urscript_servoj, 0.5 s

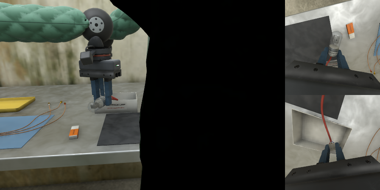R joints -59 146 49 91 116 -69 19, 861 -222 844, 0 0 -100, -42 91 0, 19. L joints 99 8 -92 94 99 -88 57, 685 -220 867, 0 0 -100, 49 87 0, 29. Torso joints 454. Camera 176 -256 1033, 94 -16 -29, -17 -99 -2
servoj([-1.0299, 2.5551, 0.8571, 1.5891, 2.0310, -1.2048, 0.3245]) # right
rq_move(211) # right
servoj([1.7355, 0.1341, -1.6082, 1.6440, 1.7228, -1.5439, 0.9911]) # left
rq_move(188) # left
set_torso([0.454])

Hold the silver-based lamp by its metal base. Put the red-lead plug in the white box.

servoj([-1.0839, 2.5526, 0.8574, 1.5933, 1.9899, -1.1662, 0.3407]) # right
rq_move(186) # right
servoj([1.7353, 0.1339, -1.6221, 1.6473, 1.7209, -1.5294, 0.9931]) # left
rq_move(255) # left
